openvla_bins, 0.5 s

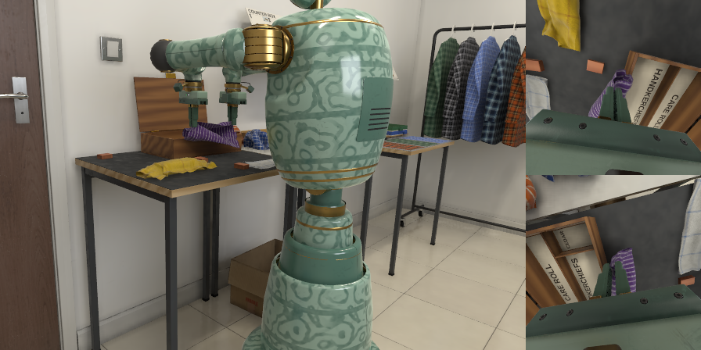R -124 -216 1663, -4 98 22, 76 17 -63, 8. L -257 -190 1516, -3 98 22, -75 -17 64, 3. Base. Camera 1094, 4 -97 -22

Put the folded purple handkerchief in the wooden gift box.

92 126 148 128 128 128 17 92 127 148 128 128 128 10 128 128 128
